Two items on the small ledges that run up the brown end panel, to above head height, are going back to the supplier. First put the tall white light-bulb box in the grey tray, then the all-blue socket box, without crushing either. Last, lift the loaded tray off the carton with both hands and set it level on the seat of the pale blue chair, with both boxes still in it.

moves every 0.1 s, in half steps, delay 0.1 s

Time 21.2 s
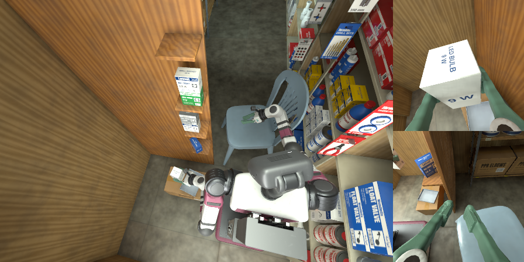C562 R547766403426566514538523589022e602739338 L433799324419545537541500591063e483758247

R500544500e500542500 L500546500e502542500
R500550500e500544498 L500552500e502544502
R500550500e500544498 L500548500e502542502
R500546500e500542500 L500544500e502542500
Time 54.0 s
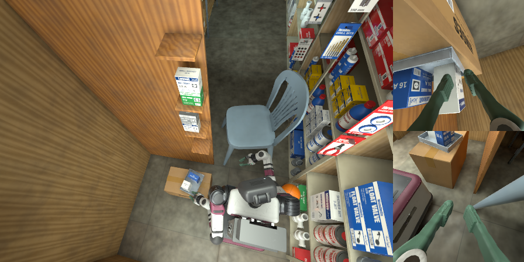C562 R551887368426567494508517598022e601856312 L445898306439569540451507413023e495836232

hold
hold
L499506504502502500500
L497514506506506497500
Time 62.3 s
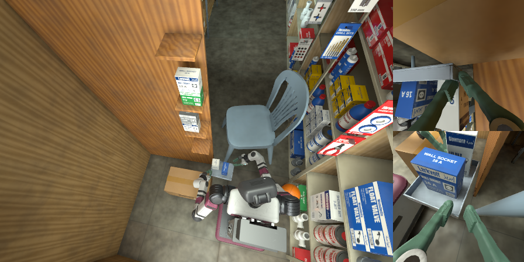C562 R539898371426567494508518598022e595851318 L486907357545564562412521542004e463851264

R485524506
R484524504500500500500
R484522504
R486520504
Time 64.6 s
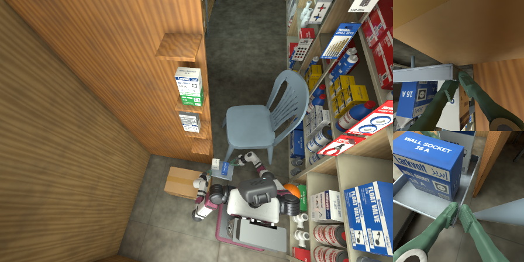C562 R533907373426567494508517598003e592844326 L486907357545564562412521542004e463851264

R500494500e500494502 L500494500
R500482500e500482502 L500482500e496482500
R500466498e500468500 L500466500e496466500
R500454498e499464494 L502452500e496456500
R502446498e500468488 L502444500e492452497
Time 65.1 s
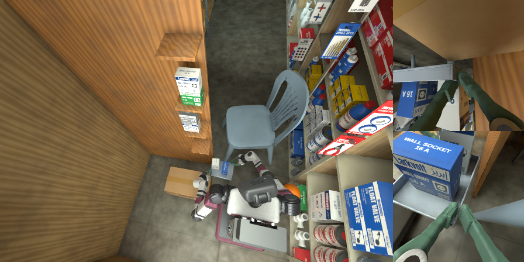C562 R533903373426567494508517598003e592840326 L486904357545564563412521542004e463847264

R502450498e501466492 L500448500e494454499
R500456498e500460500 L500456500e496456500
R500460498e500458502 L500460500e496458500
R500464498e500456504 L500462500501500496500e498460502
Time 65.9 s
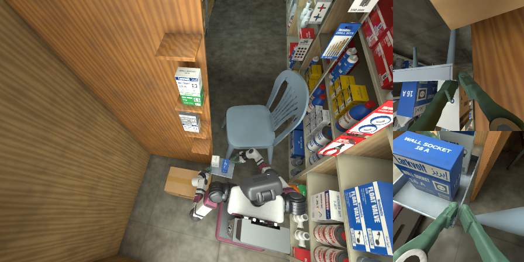C562 R533887373426567494508517598003e592824326 L486887357546563563412522542004e463831264

R500498500
hold
R502496500 L502496500500498500500
R504490501500496500500 L506490501501492506500
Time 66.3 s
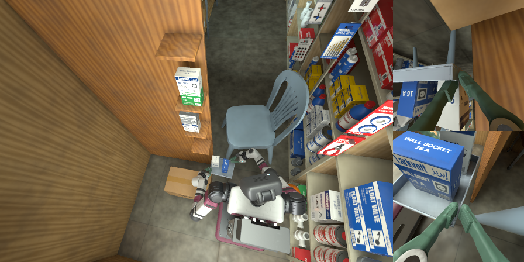C562 R533887373426567494508517598003e592824326 L486887357545563563412522542004e463831264

R508482503 L510484501501486510500
R510472503 L512474502502484514500
R514464502 L515468504502486516500
R518458500 L517462506502490516500
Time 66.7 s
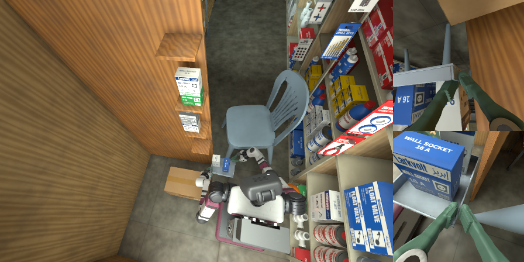C562 R535883374426567494507517598003e593825325 L488883357533567567406513533003e473834260

R522454499498502502500 L519460508502492516500
R528450497500506500500 L522454511502494514500
R532448496500508500500 L526452517504500514500
R536448496500514500500 L529450523504504514500
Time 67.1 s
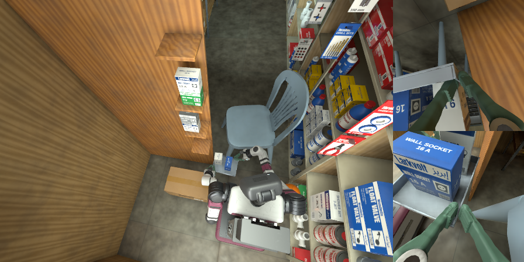C562 R542871374426568498512516598003e596832317 L494873360520569569404500528003e492840261

R540446495502520500500 L532448528503508512500
R544444495504524500500 L537446536503514510500
R548444496504526500500 L541444541505516507500
R551444502504528500500 L548444546505518505500
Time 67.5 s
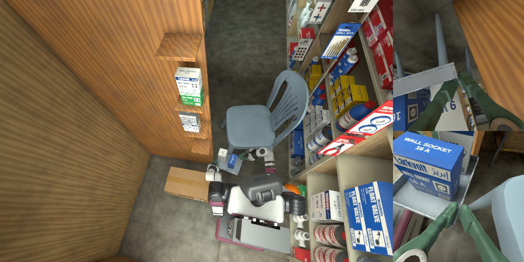C562 R550861373427568511528514595003e597837310 L500862366520569569407492535003e500843269

R553442507506530497500 L553442550504520503500
R554442515505530495500 L555442556502518504500
R554446526505528495500 L556446562502516502500
R555450535506524497500 L559452565502514502500
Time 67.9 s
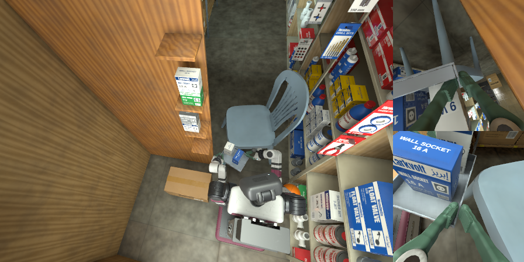C562 R564847376435569532552509585003e606839307 L513849379529569567414488549003e508846294

R554456544507522495500 L557458569502512500500
R500500500500498500500 L500498500500500498500
R498496502
R502502502
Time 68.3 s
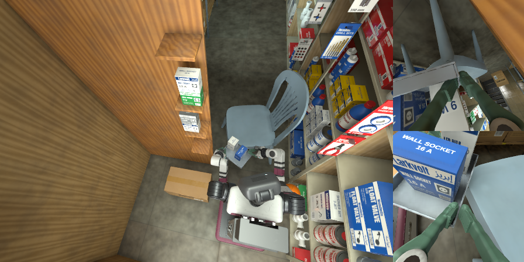C562 R566845378437569535555508583003e608838308 L516846383530568567415487551003e508846299

R502502500
hold
R502498500
R497494504
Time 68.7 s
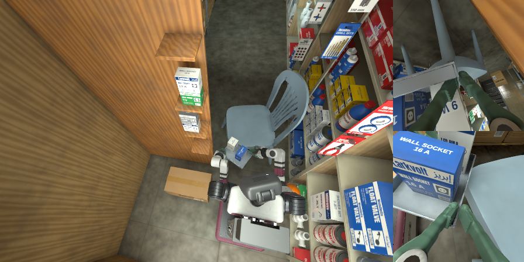C562 R566845378437569535555508583003e608838308 L516846383530568566415488551003e509846299

R495488507
R491484507
R493488505 L500500500
R500500500500498500500 L502500500
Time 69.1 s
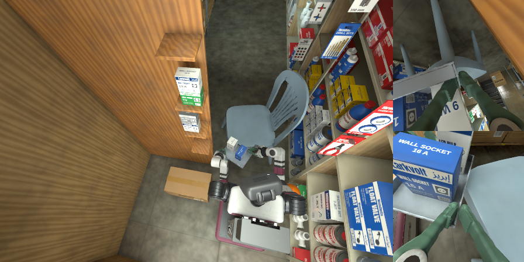C562 R566843379437570535555508583003e608837310 L516846383530568567415488551003e508846299

R503498512502498500500 L505496507500498502500
R506490532504498498500 L506488519502492502500
R510482547505498495500 L510482533502490500500
R515480555507502495500 L515480542500492500500
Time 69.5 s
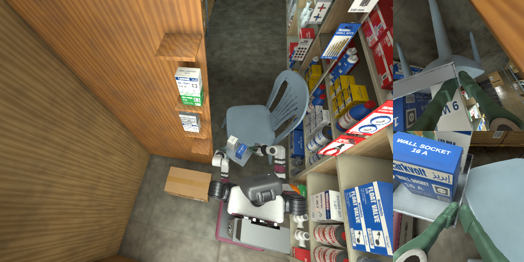C562 R567842384438570535554506584003e610835313 L517845386527568568413487547003e511846301

R521478558508506497500 L520476550
R527476557510510497500 L527476555
R529478557509514495500 L530478563502502502500
R531480555509516493500 L533478566502506502500
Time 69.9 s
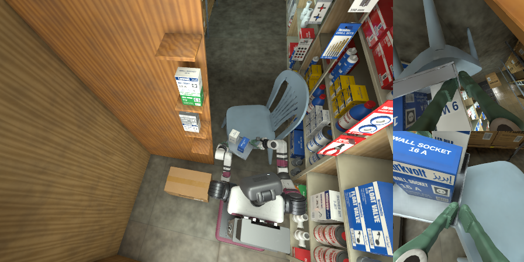C562 R572838396442569542558500581003e614829321 L522840397525569568412487546003e513843313

R535484552509520493500 L535482568502510500500
R536488550509524495500 L539488570502512500500
R536496544507526495500 L539496570502514500500
R535502540507528495500 L539502570502518500500
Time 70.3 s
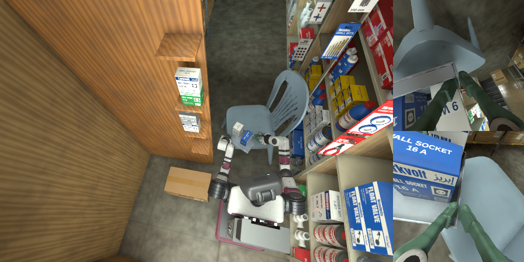C562 R580835407452569554570492571003e617824325 L529837413530568566416486552003e511838327

R533510536505528495500 L539510570502520500500
R531516534505528495500 L539518568500520500500
R525522535503526496500 L535524568500520500500
R518528534502522498500 L529528567502520500500
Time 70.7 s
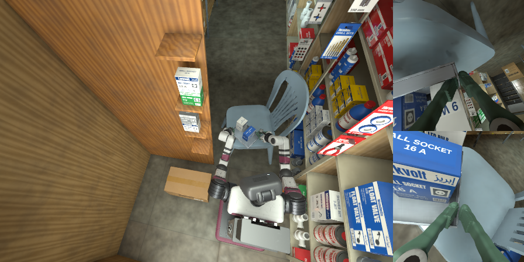C562 R587838415466568565582488556003e617824325 L538840428540569561425486565003e509831339

R512532535502520498500 L522532562502516500500
R508536533500516500500 L517536556502512500500
R506536533500512500500 L514536551502510500500
R506534532500510500500 L510534545500506500500
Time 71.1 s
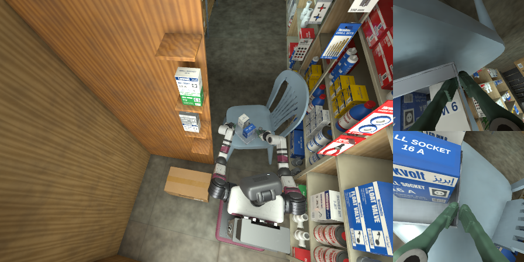C562 R589846423475568569588487545003e615823327 L543848442548568556434486574003e508822350

R503530528 L506532535500504500500
R503528524500504498500 L503528526
R502526516 L502526518
R501522508 L501524510
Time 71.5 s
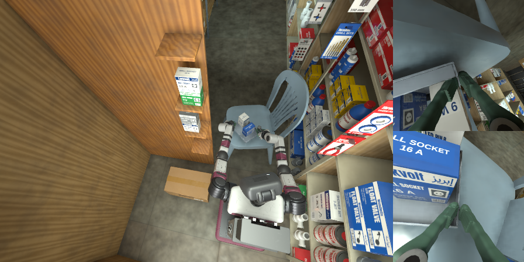C562 R590853429478568570590487542003e613818331 L544855449549568554436487576003e512809358

R500516504 L499518504
R500510502 L498510502
R500504500 L498504500
hold
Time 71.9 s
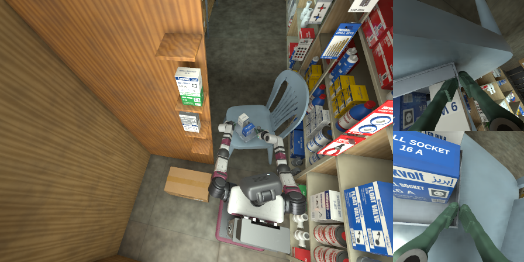C562 R590856430478568570590487542003e613818332 L544858450549568554436486576003e513806360

hold
R500502500500502500516 L500504500500500500516
hold
R500500500
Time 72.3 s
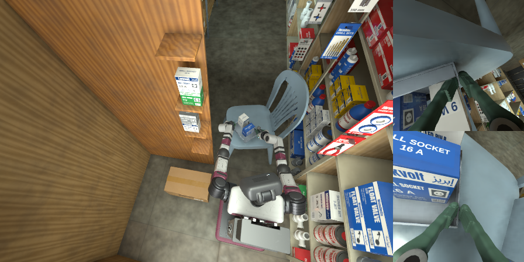C562 R590856429478568570590487541003e613818332 L544858450549568554436486576003e513806360

hold
hold
L500498500
hold
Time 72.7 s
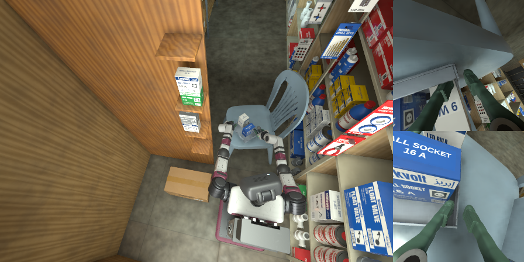C562 R590856429478568570590487541022e612818332 L544858450549568554436486576022e513806360

R500494500 L500494500
R502486498 L500488500
R503470492 L498474498
R502452486 L493460495
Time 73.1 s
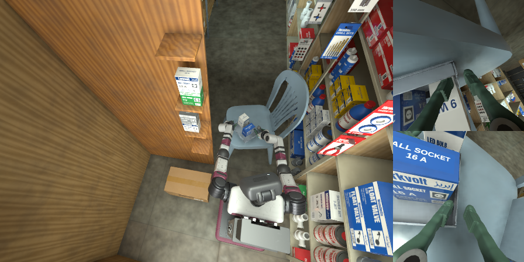C562 R591853429478568570590487541022e613818331 L544855450549568554436486576022e512808359

R497438476 L493446489
R492430467 L496436484
R487422461 L500430480
R483420458 L501426476
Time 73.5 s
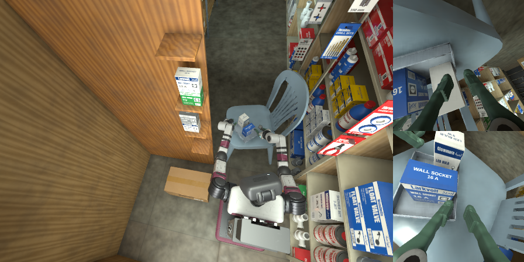C562 R589837422478568570590487541022e614821328 L543842447549568554436486575022e508814356

R481422458 L503422473
R481424458 L505420473
R484438466 L507422475
R489460477 L505426477
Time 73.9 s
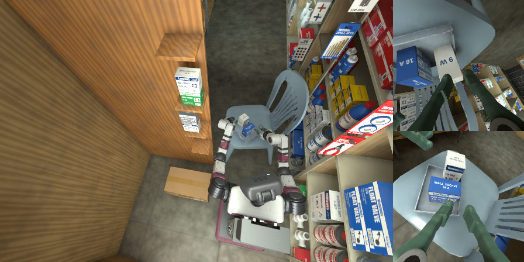C562 R586823414479568570590487540022e614821329 L543827441549568555436486575022e507815356

R493480491 L504442481
L502460488
R498498500 L503480494
L502492498
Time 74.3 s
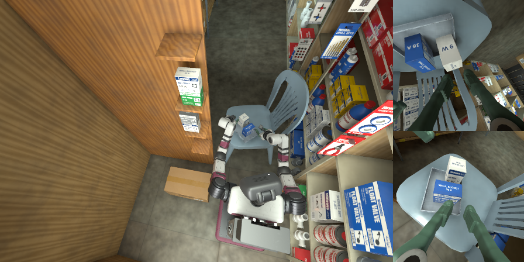C562 R585819412478568570590487541022e614820330 L544816438549568554436486575022e507812357

hold
hold
hold
hold
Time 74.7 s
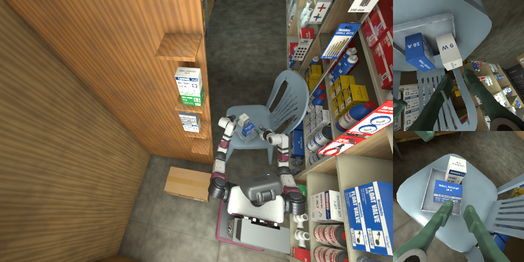C562 R584819412478568570590487541022e614820330 L544816438549568554436486576022e507812357

hold
hold
hold
hold
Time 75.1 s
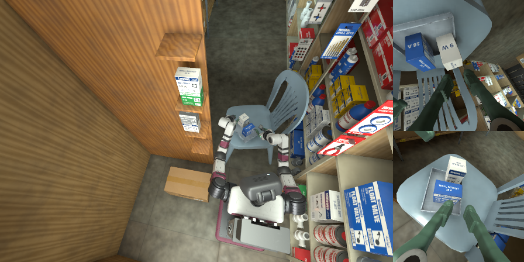C562 R585819412478568570590487541022e614820330 L544816438549568554436486576022e507812357

done
